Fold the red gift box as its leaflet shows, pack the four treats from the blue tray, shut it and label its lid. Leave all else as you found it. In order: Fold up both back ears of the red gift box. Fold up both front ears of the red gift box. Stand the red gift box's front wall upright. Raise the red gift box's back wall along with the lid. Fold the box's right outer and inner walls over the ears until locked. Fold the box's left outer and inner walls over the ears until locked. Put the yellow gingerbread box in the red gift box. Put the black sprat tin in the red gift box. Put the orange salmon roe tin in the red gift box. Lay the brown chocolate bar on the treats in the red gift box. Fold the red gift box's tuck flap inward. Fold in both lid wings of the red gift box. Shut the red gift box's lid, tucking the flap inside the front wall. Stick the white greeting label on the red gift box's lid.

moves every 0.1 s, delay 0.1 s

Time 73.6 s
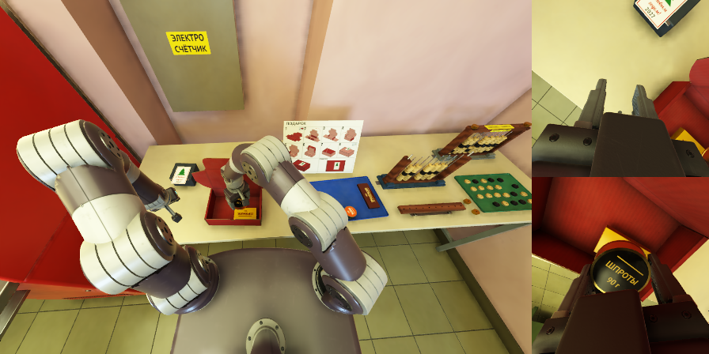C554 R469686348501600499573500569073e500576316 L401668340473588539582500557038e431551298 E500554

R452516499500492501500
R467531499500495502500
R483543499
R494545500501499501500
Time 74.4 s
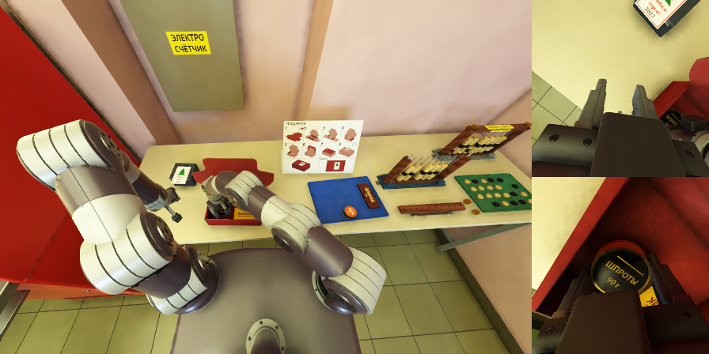C554 R448710348501600500564500577073e488606315 L401668340473588539582500557038e431551298 E500554

R501502499
hold
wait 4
R502499499
hold
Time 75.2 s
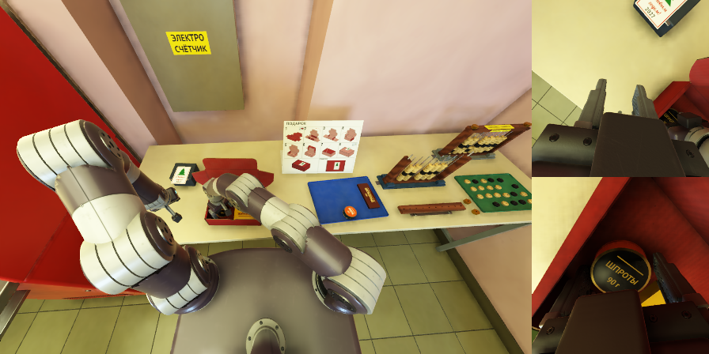C554 R448712348500600499564500577087e488608316 L401668340473588539582500557038e431551298 E500554

hold
hold
R501487499
R501474499
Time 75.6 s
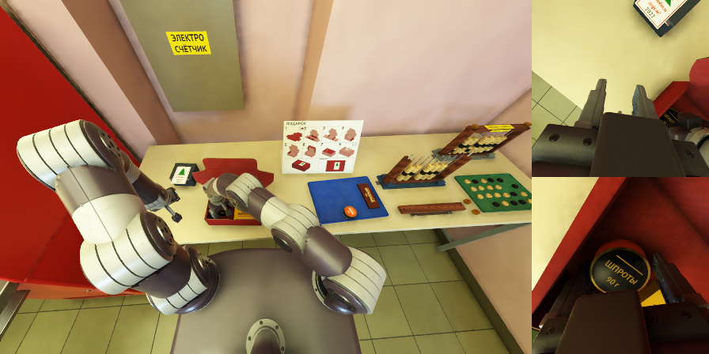C554 R448712348500600499564500577087e488608316 L401668340473588539582500557038e431551298 E500554

R503459500
R507453499
R518453499500501500500
R532463499501503500500
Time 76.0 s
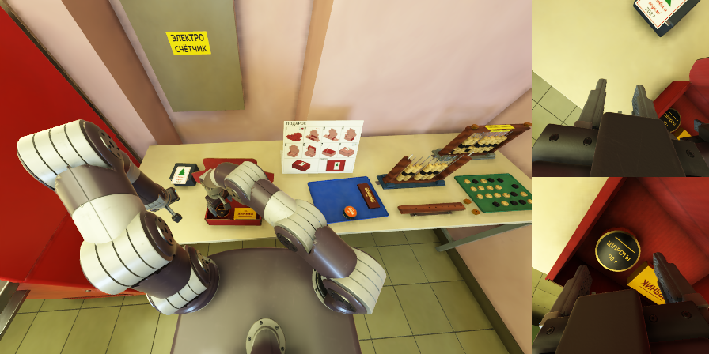C554 R450696348500600500564500577087e490594315 L401668340473588539582500557038e431551298 E500554

R545478499501505500500
R552492499500506500500
R557498499500507500500
R557500499500507500497
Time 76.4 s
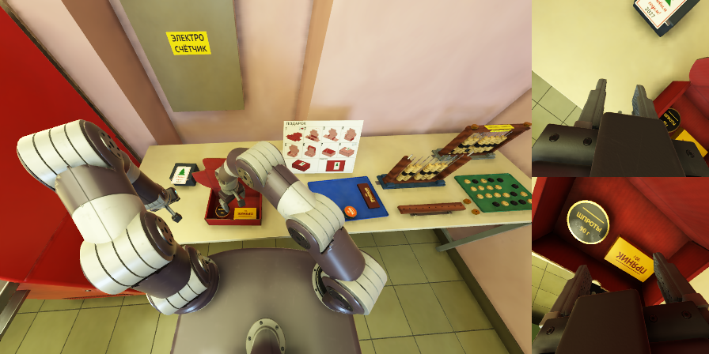C554 R468688348499600501569500572087e499578315 L401668340473588539582500557038e431551298 E500554

R557500498500507499500
R558500498499507498500
R558499499499506499500
R557499499499506499500
